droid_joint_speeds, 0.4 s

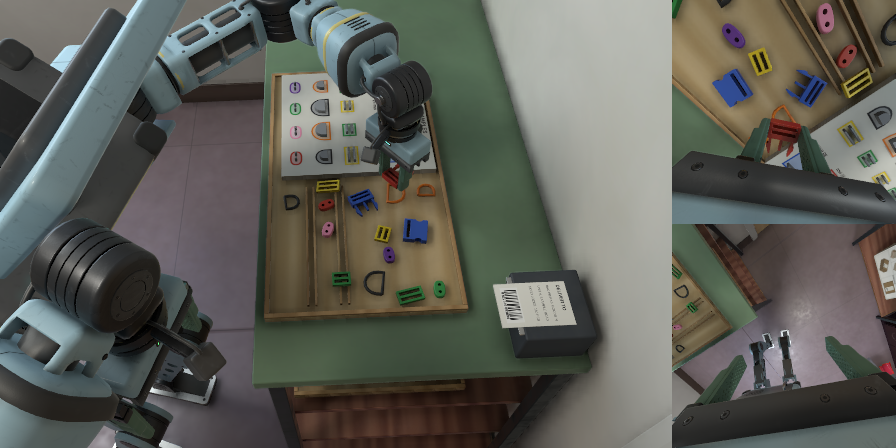R joints 161 39 -83 106 -52 110 -105, 396 -173 311, 0 0 -100, 0 -100 0, 110. L joints 137 58 -98 97 -83 91 -84, 540 347 75, 0 0 -100, -84 54 0, 39. Torso joints 295. Base. Camera 641 -337 907, -17 55 -82, 96 27 -2

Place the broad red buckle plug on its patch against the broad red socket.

[0.00, 0.00, 0.00, 0.00, 0.00, 0.00, 0.00, 0.00, -0.01, 0.51, 0.06, 0.17, -0.09, 0.10, -1.02, 0.74, 0.000, 0.000, 0.000, 0.000]
